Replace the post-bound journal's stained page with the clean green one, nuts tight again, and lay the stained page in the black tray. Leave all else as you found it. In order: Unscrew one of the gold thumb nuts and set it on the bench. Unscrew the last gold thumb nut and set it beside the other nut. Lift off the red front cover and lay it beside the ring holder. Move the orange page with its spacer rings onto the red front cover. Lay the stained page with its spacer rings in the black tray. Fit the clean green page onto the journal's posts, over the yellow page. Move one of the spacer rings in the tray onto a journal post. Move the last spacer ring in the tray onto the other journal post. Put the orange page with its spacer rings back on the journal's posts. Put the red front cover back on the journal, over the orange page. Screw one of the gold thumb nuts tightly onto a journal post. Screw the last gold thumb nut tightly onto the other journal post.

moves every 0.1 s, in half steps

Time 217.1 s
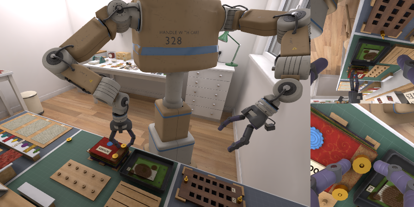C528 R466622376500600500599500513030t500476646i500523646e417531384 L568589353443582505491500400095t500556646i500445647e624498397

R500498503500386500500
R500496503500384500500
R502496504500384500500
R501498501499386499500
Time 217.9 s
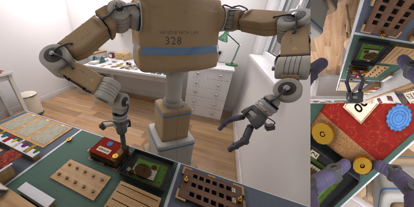C528 R466622376500600500473500596031t500476646i500524646e417528381 L568589353443582505491500400095t500556646i500445647e624498397

R501498501500386500500
R502496504500388500500
R500496503500386500500
R500498503500386500500
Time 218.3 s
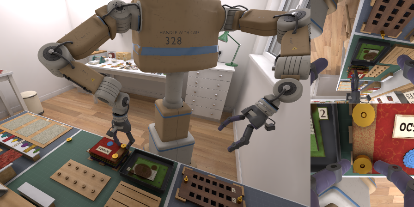C528 R466622376500600500409500541031t500476646i500524646e418526379 L568589353443582505491500400095t500556646i500445647e624498397

R501498501500386500500
R502496504500386500500
R502496504500388500500
R500498503500402500500
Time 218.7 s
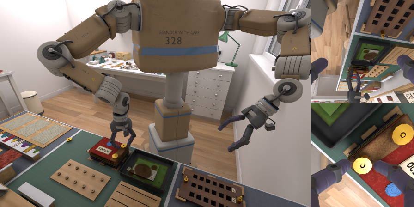C528 R466622376500600500413500451031t500476646i500524646e418525378 L568589353443582505491500400095t500556646i500445647e624498397

R501498501500416500500
R501496501500452500500
hold
hold
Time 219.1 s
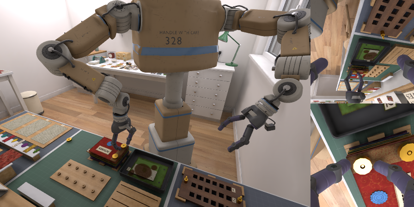C528 R466622376500600500431500427031t500476646i500524646e419524377 L568589353443582505491500400095t500556646i500445647e624498397

hold
R500498503500502500500t500505500i500496500
R500498503500504500500
R500498503500508500500i500496500
R500498503500516500500t500504500i500496500
